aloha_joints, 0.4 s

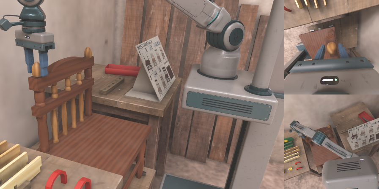R joints -41 57 -12 53 11 70 130, 611 401 1020, 0 0 -100, 99 -15 0, 44. Torso joints 600. Base. Camera 109 996 1255, 24 -90 -38, -96 -29 8
[-0.717, 0.998, -0.206, 0.927, 0.184, 1.230, 2.267, 0.40, 0.600, 0.000, 0.000, 0.000]

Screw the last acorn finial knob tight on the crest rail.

[-0.636, 0.990, -0.019, 0.923, 0.017, 1.227, 1.371, 0.40, 0.600, 0.000, 0.000, 0.000]
